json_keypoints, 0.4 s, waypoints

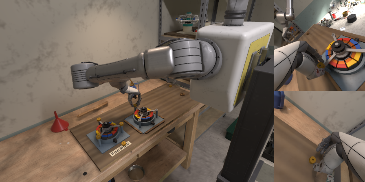R 632 -465 69, 1 1 -100, 100 0 1, 38, tips 14 23 134, 26 78 135, 7 78 136, -11 43 71. L 547 54 103, 1 0 -100, 28 96 0, 16, tips 16 -34 134, 26 -66 136, 7 -67 135, -11 -45 62. Base. Camera -173 654 709, 67 -58 -47, -67 -74 -4
{"right": {"points": [631.6, -466.1, 189.4, 603.2, -465.1, 69.2, 661.6, -465.3, 69.6], "thumb": [14.1, 23.1, 133.9], "index": [26.0, 77.8, 135.1], "middle": [6.6, 77.7, 135.5], "ring": [-10.6, 43.5, 71.2]}, "left": {"points": [546.3, 53.5, 223.3, 552.2, 71.0, 103.3, 542.2, 36.3, 103.2], "thumb": [15.9, -34.3, 134.2], "index": [25.9, -66.5, 136.0], "middle": [6.8, -66.8, 135.4], "ring": [-10.8, -44.7, 61.8]}, "base": [0.0, 0.0, 0.000]}

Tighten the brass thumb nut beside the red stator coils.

{"right": {"points": [632.4, -463.9, 189.2, 603.5, -464.1, 69.1, 661.9, -463.8, 69.3], "thumb": [14.4, 23.2, 133.9], "middle": [6.6, 77.9, 135.6], "ring": [-10.7, 43.5, 71.3]}, "left": {"points": [547.5, 53.1, 224.1, 557.0, 58.0, 104.1, 537.7, 48.2, 104.1], "thumb": [16.9, -51.4, 128.2], "index": [23.9, -56.0, 132.7], "middle": [6.5, -58.5, 132.2], "ring": [-10.8, -47.1, 60.1]}, "base": [0.6, 0.4, 0.000]}
